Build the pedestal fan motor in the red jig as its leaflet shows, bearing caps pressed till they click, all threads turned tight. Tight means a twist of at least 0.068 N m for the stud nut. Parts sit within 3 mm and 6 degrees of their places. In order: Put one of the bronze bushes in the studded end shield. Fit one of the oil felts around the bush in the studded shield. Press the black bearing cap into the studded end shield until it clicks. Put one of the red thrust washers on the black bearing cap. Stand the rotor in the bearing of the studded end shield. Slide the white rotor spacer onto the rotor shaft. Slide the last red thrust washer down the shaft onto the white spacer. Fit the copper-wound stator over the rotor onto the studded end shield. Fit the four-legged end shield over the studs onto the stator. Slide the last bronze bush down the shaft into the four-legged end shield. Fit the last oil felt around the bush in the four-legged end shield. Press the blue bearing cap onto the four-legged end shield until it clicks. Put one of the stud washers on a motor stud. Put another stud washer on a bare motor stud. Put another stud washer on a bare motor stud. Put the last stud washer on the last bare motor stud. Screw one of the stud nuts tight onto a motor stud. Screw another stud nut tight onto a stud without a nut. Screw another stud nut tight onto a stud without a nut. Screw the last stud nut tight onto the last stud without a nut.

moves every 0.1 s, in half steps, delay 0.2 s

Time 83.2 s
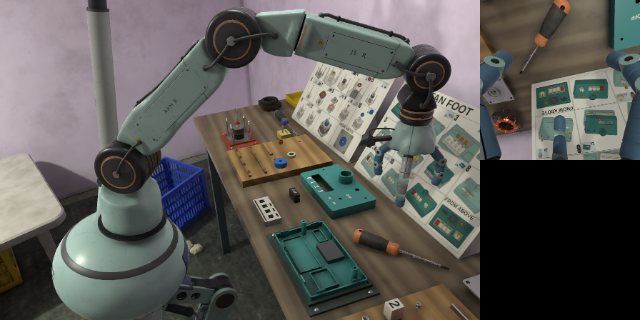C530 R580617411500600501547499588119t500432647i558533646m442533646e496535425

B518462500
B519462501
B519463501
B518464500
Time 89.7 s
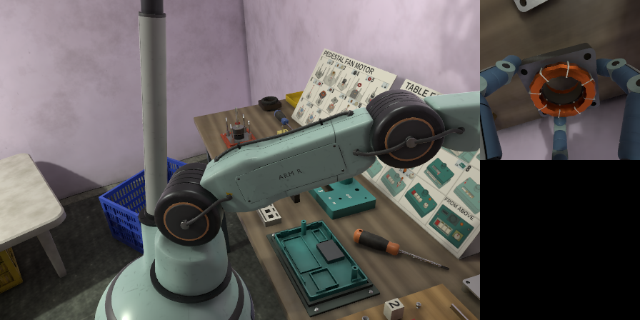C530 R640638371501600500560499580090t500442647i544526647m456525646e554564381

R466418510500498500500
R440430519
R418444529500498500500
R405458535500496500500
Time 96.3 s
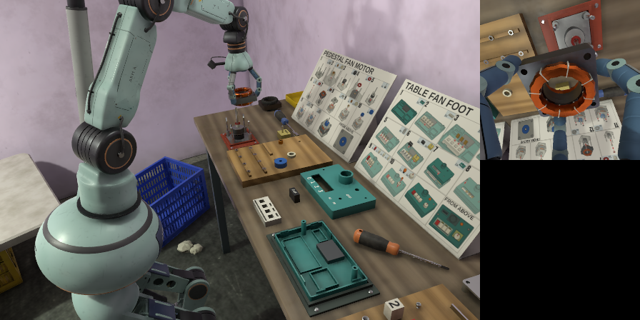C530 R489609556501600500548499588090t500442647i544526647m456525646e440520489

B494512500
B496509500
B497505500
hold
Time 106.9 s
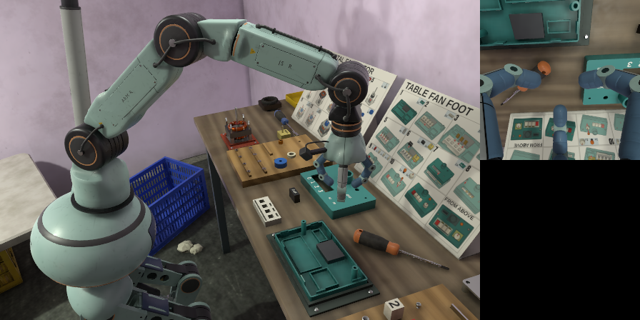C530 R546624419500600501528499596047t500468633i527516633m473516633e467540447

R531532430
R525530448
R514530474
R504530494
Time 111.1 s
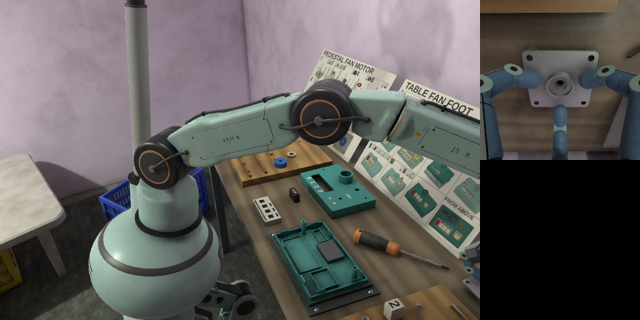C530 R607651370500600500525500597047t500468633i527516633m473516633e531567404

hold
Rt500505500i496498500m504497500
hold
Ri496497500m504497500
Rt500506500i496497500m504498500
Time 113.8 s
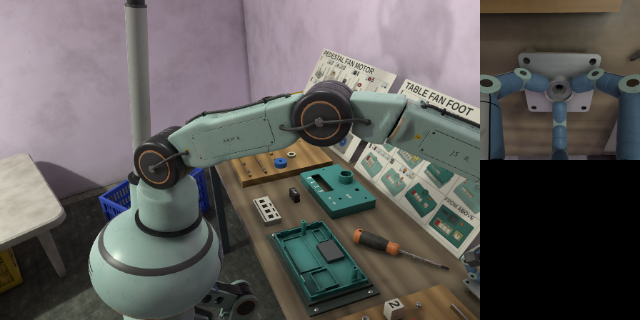C530 R607650370500600500525500597028t500477632i519510632m481510631e530566405

R500436500t500509495i488492492m512492493
R500432500t500510494i486491490m513491491
R500440502t500512493i484490488m514490490
R498452508i484491488
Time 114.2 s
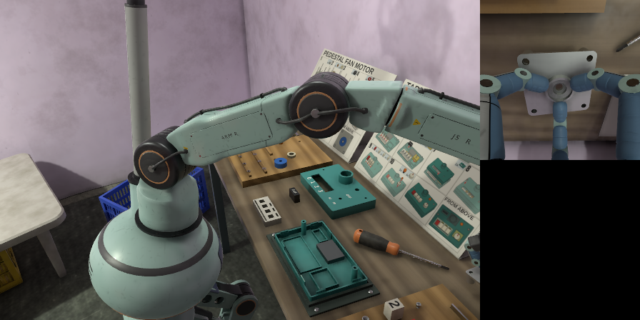C530 R607640370501600500525500597028t500477632i520510632m482511631e529563405

R490468526
R479478544
R471482560
R467484572
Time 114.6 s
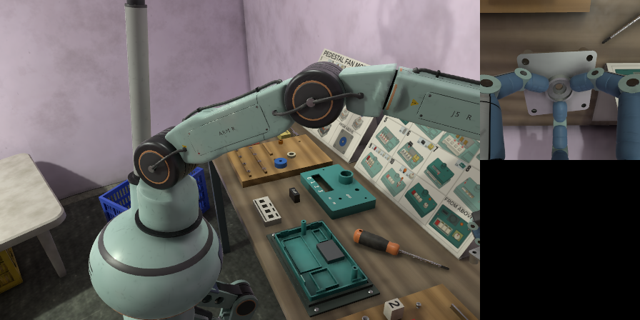C530 R606629374500600500525500597028t500477632i520510632m482511632e526553409

R463484583
R461482589
R459482593
R457484593
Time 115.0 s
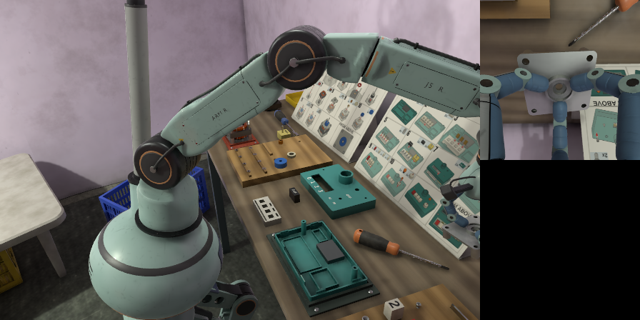C530 R599626388501600500525500597028t500477632i520510632m482511632e520542417

R457486591
R459486591
R461486591
R459486595502498500500
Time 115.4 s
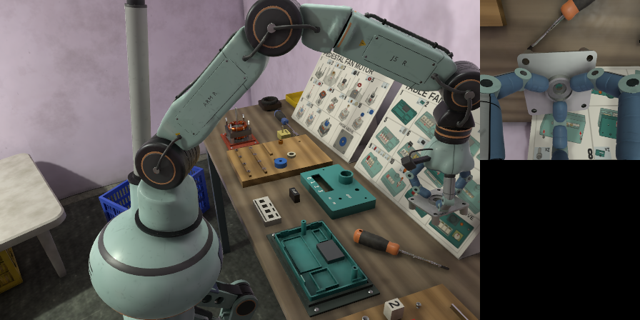C530 R589623411501600500525500597028t500477632i520510632m482511632e508528430

R459486593
R459486591
R459488593
R459488593
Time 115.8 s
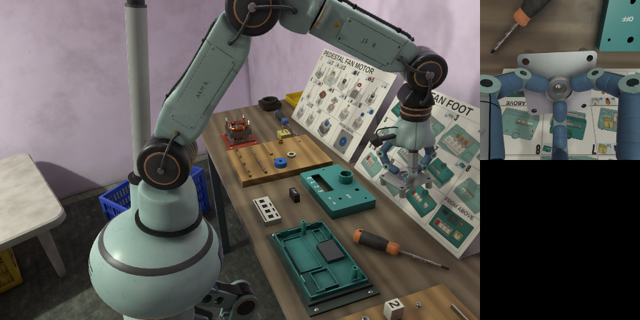C530 R581620429501600500524499597028t500477632i520510632m482511632e501522436

R459486593
R459488591
R459488593500498502500i484490488m513489490
R459488593
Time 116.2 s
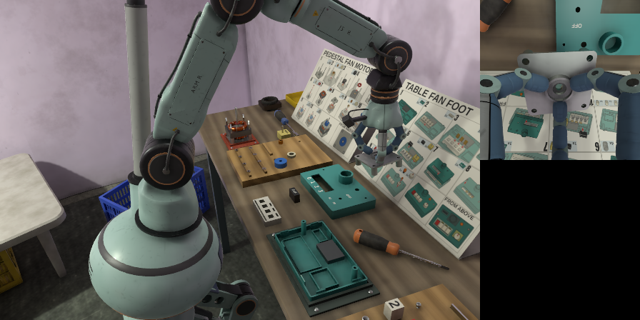C530 R571617452501600500524499597028t500477632i520510632m482511632e491517443

R459490593
R459488593
R459488591
R459490591
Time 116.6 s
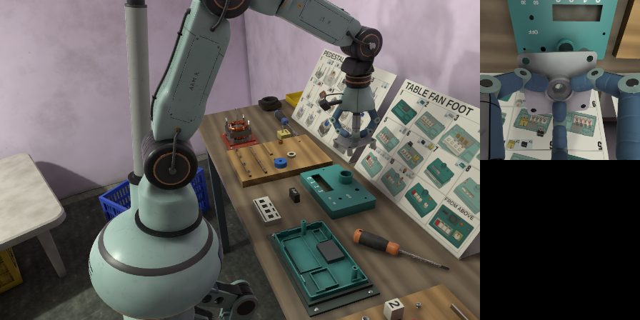C530 R562615473501600500523500597028t500477632i519510632m481510632e487515448

R461490591
R459490593
R459492593502498500500
R459492595
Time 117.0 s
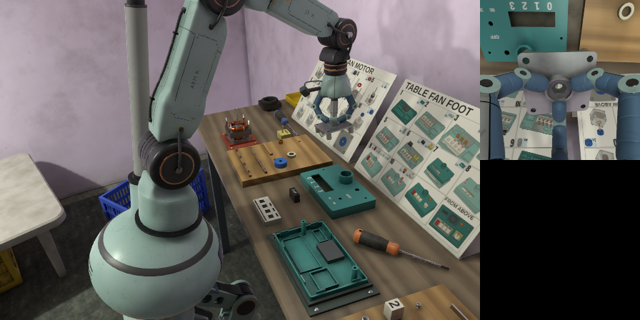C530 R553613494501600500523500597028t500477632i519510632m481510632e485515453

R461490591
R461490589
R463494583
R467494576
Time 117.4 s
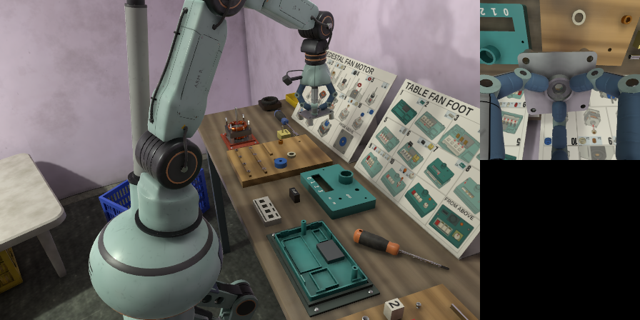C530 R544611512501600500523500597028t500477632i519510632m481510632e484516458

R473496562
R477498550
R486500534
R490500522
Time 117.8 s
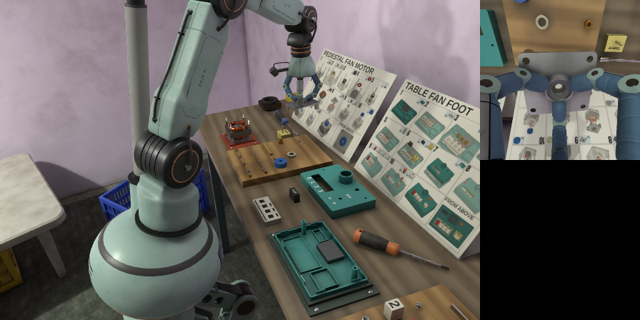C530 R537610529501600500523499597028t500477632i519510632m481510632e485519465

R496500510
hold
R500500500
hold
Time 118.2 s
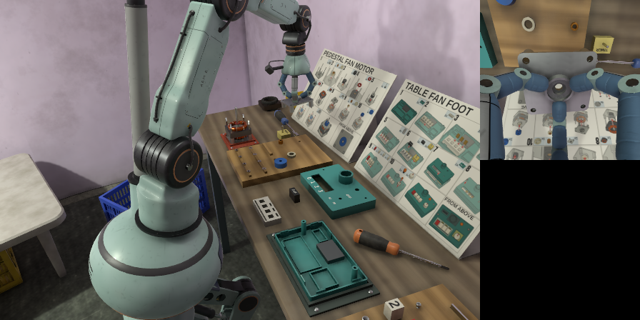C530 R535610534500600501523499597028t500477632i519510632m481510632e485520468

hold
B497503500
B492509500
B487515500
B482520500
Rt500513491i485489488m513489491 B477525500
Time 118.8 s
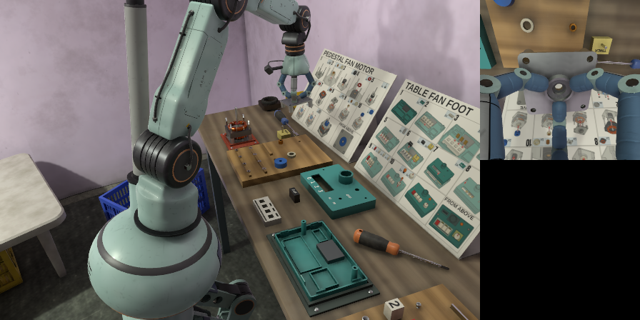C530 R533610535500600501523499597028t500477632i519510632m481510632e483520469

B473528500
B471532500
B469534500
B468535500
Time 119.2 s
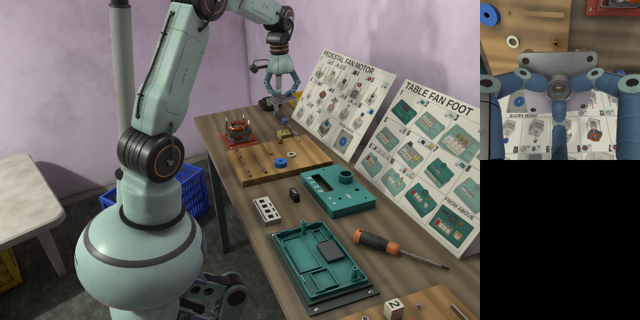C530 R521610542500600501523499597028t500477632i519510632m481509632e471520476

B468534500
B469534500
B471532500
B474529500
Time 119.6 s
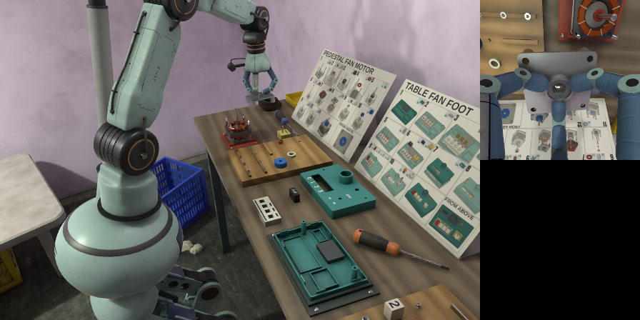C530 R503610553500600501523499597028t500477632i519510632m481509632e453520486

B478524500
B483519500
B487514500
B492508500
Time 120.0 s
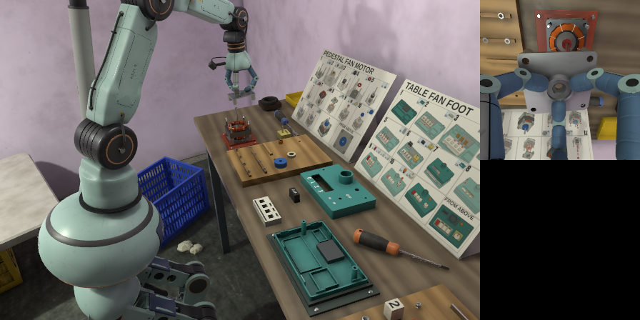C530 R486610563501600501523499597028t500477632i519510632m481509632e436520497

hold
hold
hold
hold
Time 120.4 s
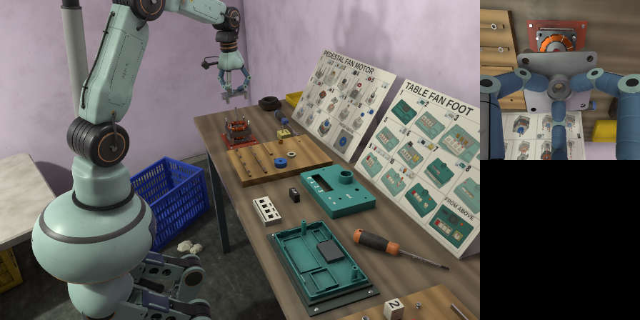C530 R483610565501600501523499597028t500477632i519510632m481509632e433520498

hold
hold
hold
R500506498
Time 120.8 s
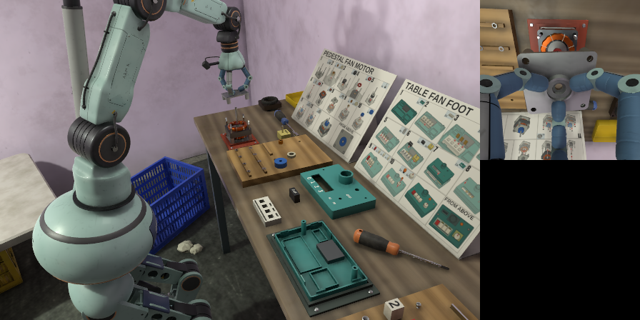C530 R483610564500600501523499597028t500477632i519510632m481509632e434520498

R498516496
R498526494i486489489m513490491
R500530494
R500534496
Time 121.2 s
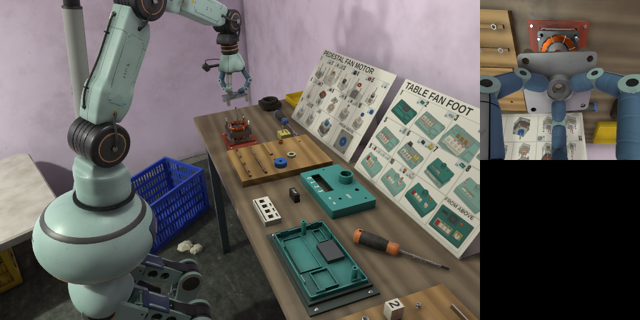C530 R483613564500600501523499597028t500477632i519510632m481509632e434520498

R500532500
R500524500
R500516500
R498508500
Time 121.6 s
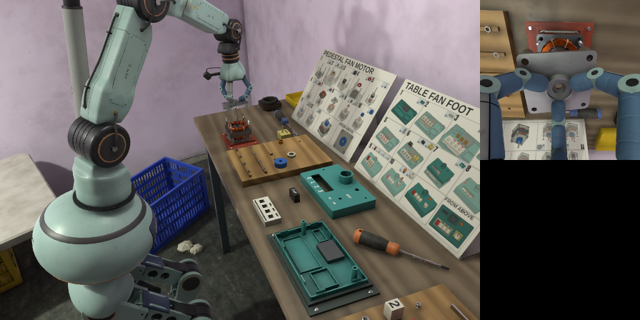C530 R483619563500600501523499597028t500477632i520509632m481509632e435521499

hold
hold
hold
R502500500506502502500
R502502498518504508500
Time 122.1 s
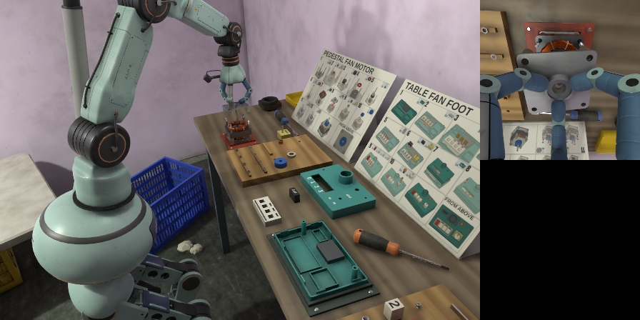C530 R483621563500600501523499597028t500477632i520509632m481509632e435522500

R500504498518504510500
R502506498510504504500
R500508500
R500510500500500500500i486488489m513492491
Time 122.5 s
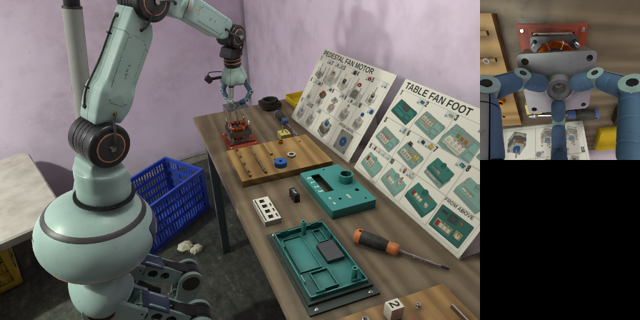C530 R483622563496599511525491596028t500477632i520509632m481509632e436521497

R500510500
R500510500
R500510500
R500510500
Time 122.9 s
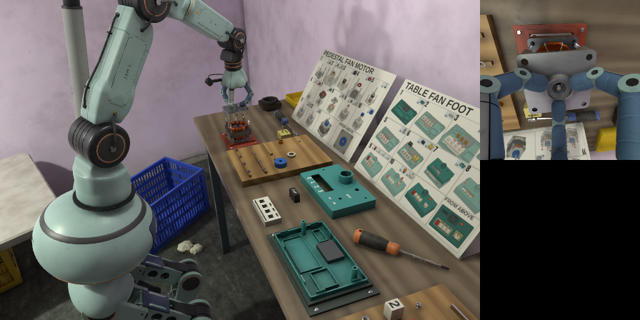C530 R483624563496599511526490596028t500477632i520509633m482509632e436521498

R500510500
R500510500
R500510500
R500510500
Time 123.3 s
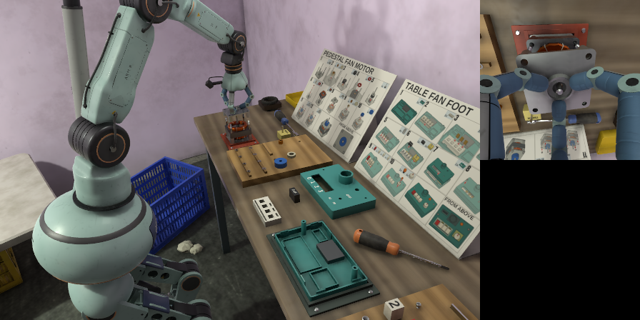C530 R483626564496599511526490596028t500477632i520509633m482509632e437522498

R500510500
R500510500
R500510500i485489488
R500510498
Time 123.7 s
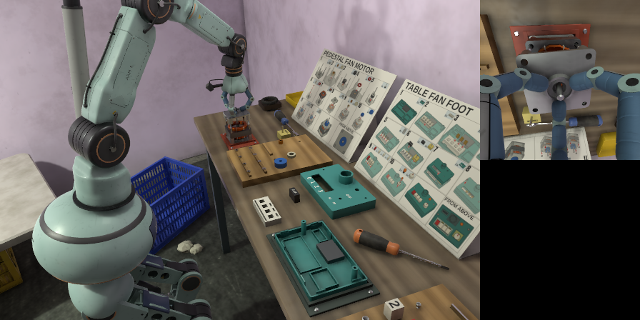C530 R483629564496599511526490596028t500477632i520509633m482509632e438522499

R500510500
R500510500
R500510500
R500510500
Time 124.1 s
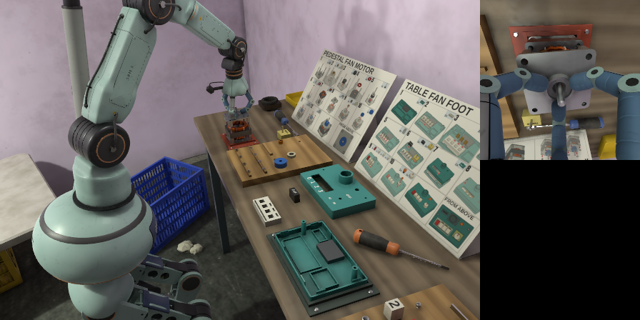C530 R483631563496599511526490596028t500477632i520509633m482509632e438523500

R500510500
R498510500
R498510500
R500510500
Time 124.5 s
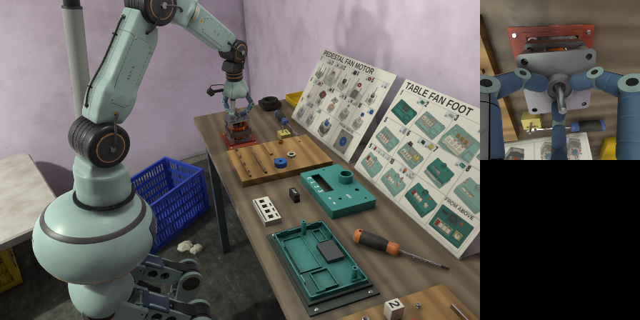C530 R483633563496599511526490596028t500477632i520509633m481509632e439524500

R500510500
R498510500
R498508500
R500508500
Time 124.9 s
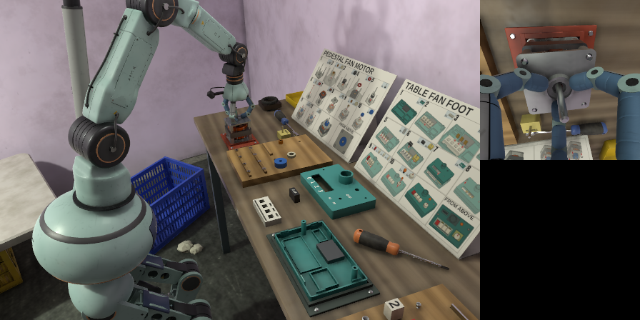C530 R483635563496599511526490596028t500477632i520509633m481509632e440525501

R500506500
R500504500
R498504500
hold
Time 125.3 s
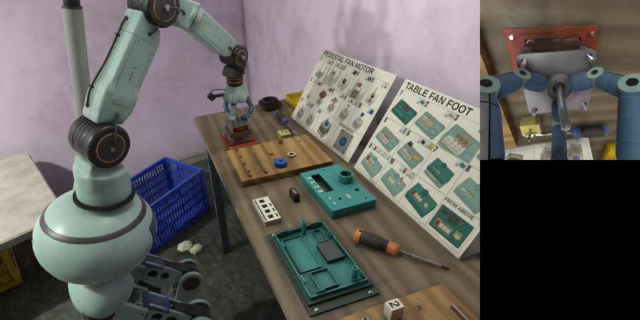C530 R483637563496599511526490596028t500477632i520509632m481509632e440525502

hold
Rt500510493i488491491m510494494
R500500500t500504498i496497498m504498499
Rt500499500i501500500m499501500
R500496500t500497500i503502500m497502500
R500482500t500494500i505503500m495503500
R500466500t500492500i507505500m492505500
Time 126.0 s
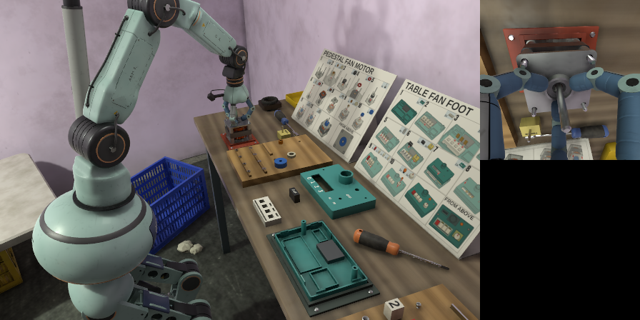C530 R483637563496599511526490596029t500476632i520509632m480509632e440525502

R500444500t500495500m494505500
R502428500t500502500i495499500m504499500
R510436494t500509500i495499500m505499500
R522456486498500500500
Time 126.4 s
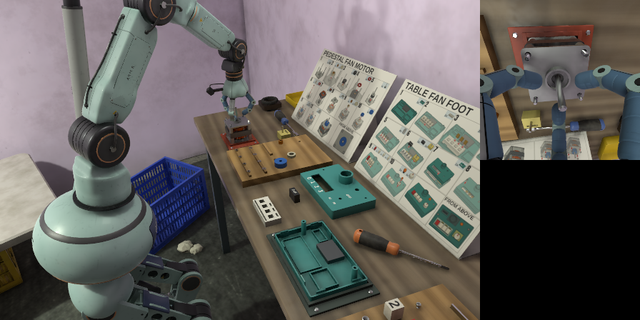C530 R483630563496599511526490596044t500469632i526513632m474513632e438523499

R546482471496500498500i497499500m504499500
R565506457494498498500t500500499i497499499m503499499
R577524447494498498500t500503498i492495496m508495496
R581536445492500498500t500500499i497498499m503498499
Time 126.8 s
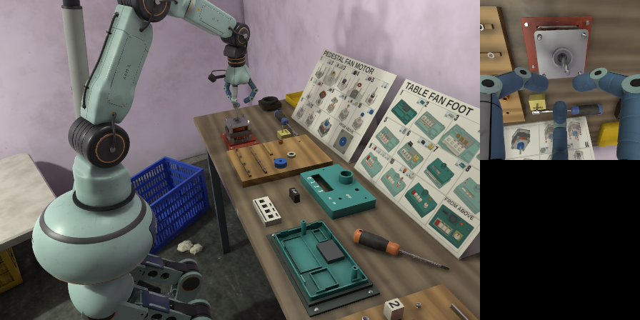C530 R488620560497599510525491596031t500477632i521512632m479512632e437521496

R579542447492500496500t500505498i493496496m507495496
R577546449494500496500t500499502i503502503m497502503
R571544453494500496500t500499502
R563542459494500496500m495503503
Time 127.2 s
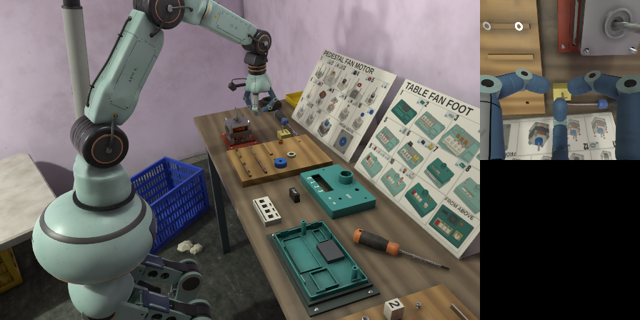C530 R508628546498600504524496597019t500480630i514508629m486508629e448528496

R542534473
R526526482498500498500
R512512492498500498500
hold
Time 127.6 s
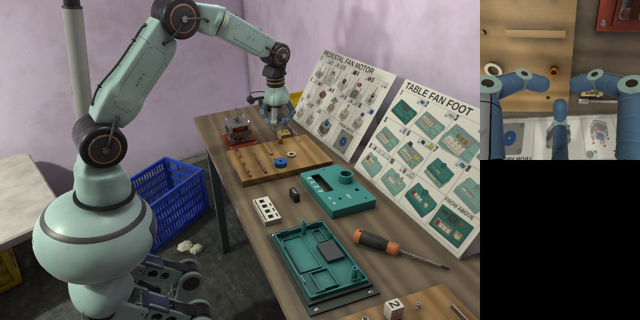C530 R519636539499600501524499597027t500478633i518511633m481511633e454533497

hold
hold
R500512500
R500526498
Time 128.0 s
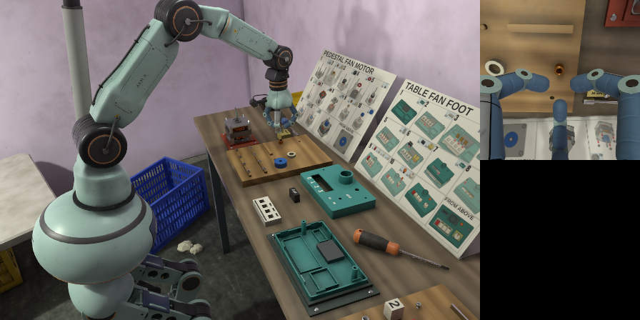C530 R521637538500600501524499597028t500478633i519511633m481511633e455534497

R500538498
R500544500
R500540500
R500526500
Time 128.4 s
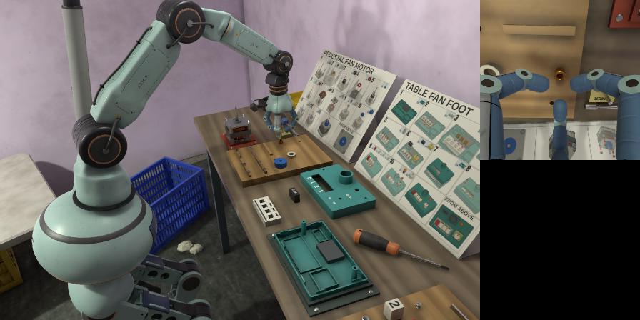C530 R521642538500600501524499597028t500478633i519511633m481511633e457536498

R500514500
hold
R500500500
Rt500506500i495497500m504497500
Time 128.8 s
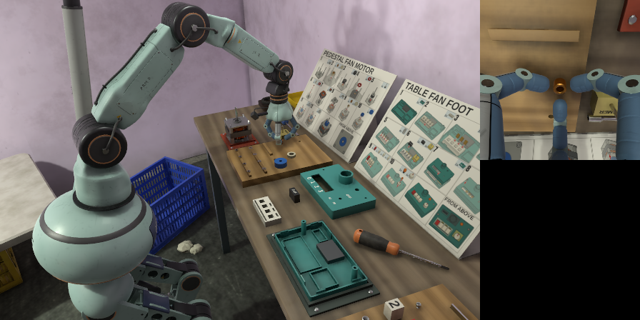C530 R521649538500600501524499597028t500478633i519511633m481511633e459539499

hold
Rm504497500
Rt500504500i495497500m505498500
Rt500503500i495497500m505498500
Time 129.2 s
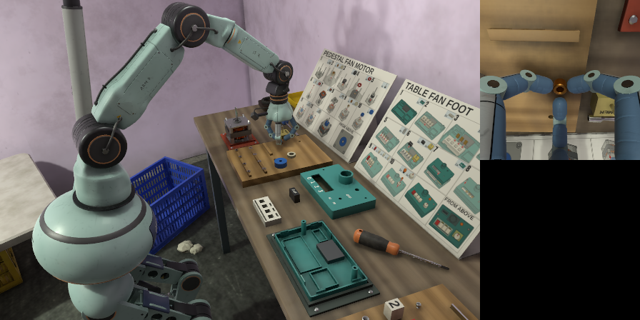C530 R521649538500600501524499597018t500483633i514508633m484509633e459538499

Rt500504500i495497500m505498500
Rt500504500i495497500m505497500
Rt500500499i499499499m500499499
Rt500502498i496498497m503498497
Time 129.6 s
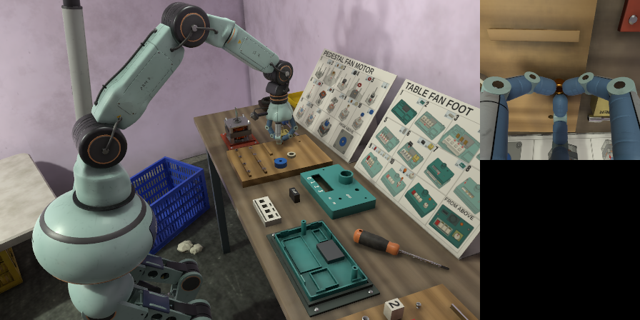C530 R521649538500600501524499597010t500486633i510506634m489507633e459538499

Rt500503497i495497495m505497495
Rt500504497i494497495m506497496
Ri494496495
Rt500505497i493496495m507496495
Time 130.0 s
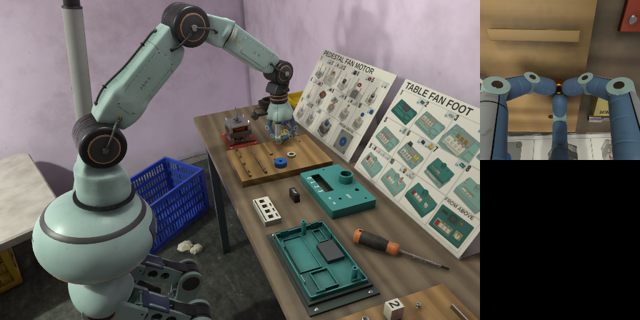C530 R521649538500600501524499597010t500486633i510506633m488506633e459538499

Rm508496495
hold
R500498500
R500484500
R500470500
R496456502
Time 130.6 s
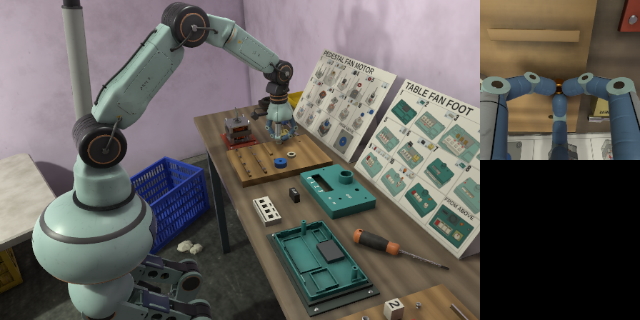C530 R521649538500600501524499597010t500486633i510506633m488506633e459538499

R490448508
R472446520
R454448531
R437450543
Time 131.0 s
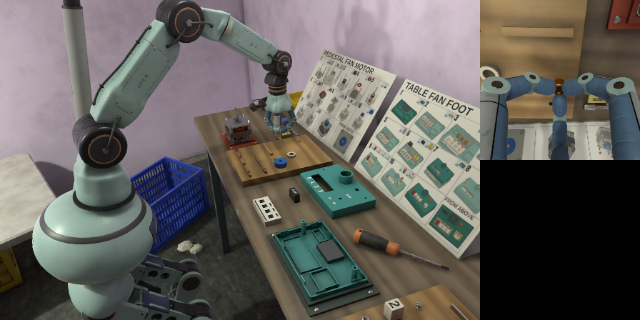C530 R520640538501600501524499597010t500486633i510506633m488506633e456534497

R429452547498500500500
R427452549
R425456549
R425460551
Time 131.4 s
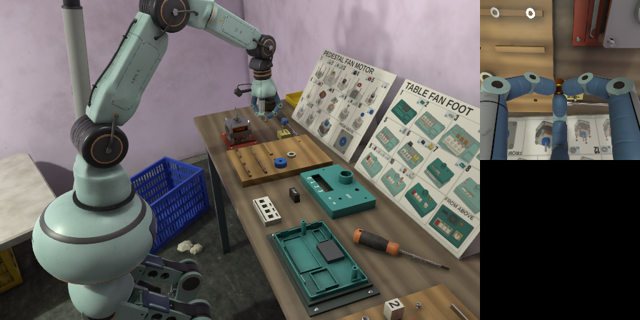C530 R507629547501600500524500597010t500486633i510506633m488506633e446527498

R427464549
R435472543
R447484535
R468502524
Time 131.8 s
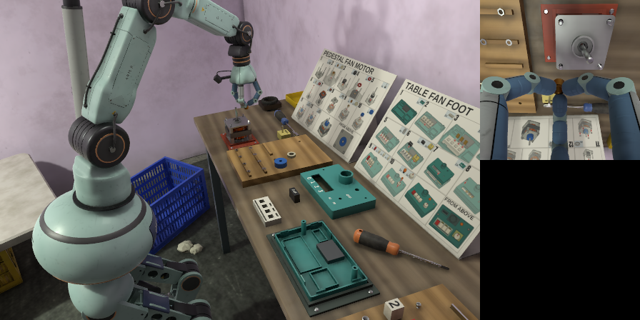C530 R491620558501600500524500597010t500486633i510506633m488506633e438522498

R486514510
R496512502
hold
hold
